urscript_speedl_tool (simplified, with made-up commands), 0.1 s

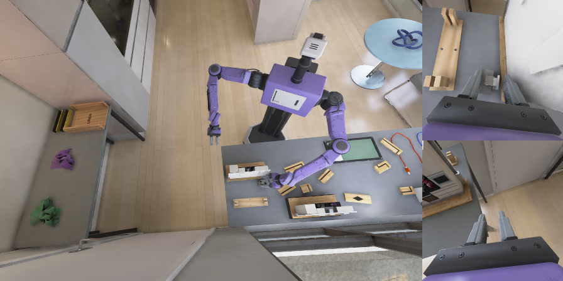R -91 1209 480, -7 75 -66, -99 0 10, 28. L 245 1276 205, -64 77 5, 8 0 100, 49. Base. Camera 1347, -9 92 38, 100 9 0

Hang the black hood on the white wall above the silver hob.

right: speedl(in_tool([0.000, 0.000, 0.000, 0.00, 0.00, 0.00]), a=5)
right: rq_move(179)
left: speedl(in_tool([-0.008, -0.004, 0.000, 0.00, 0.00, 0.00]), a=5)
left: rq_move(122)
set_base([0.000, 0.000, 0.00])
